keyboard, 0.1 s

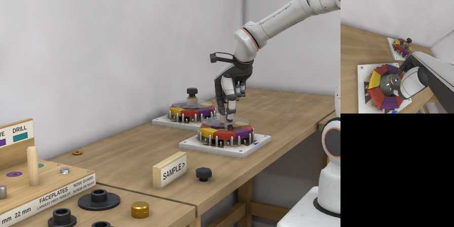R 181 399 1715, 0 100 -1, -27 1 96, 21, tips 22 38 176, 22 95 178, 9 64 89, -14 61 80, -31 60 72. Base. Camera 503, 0 22 97, 100 1 0

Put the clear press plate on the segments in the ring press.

> f3 x15
